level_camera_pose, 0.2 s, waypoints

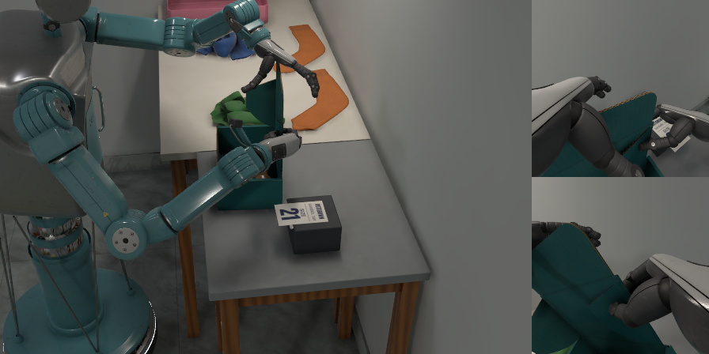R 33 918 1385, -6 30 95, 100 -1 7, 1, tips 15 41 122, 20 57 124, 5 58 124. L 32 840 1423, -6 79 -61, -99 0 10, 96, tips 15 35 107, 21 -129 108, 4 -130 109. Base. Camera 1119, 0 60 80, 100 0 0
R508730596494530595600499507001t500500500i500500500m500500500 L508710606494579439401500510096t500500500i500500500m500500500 B500500500

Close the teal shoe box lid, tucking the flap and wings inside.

R508731597496531595600496505000t500520491i500485494m500493496 L509707605492579439401498511096i500499500m500500499
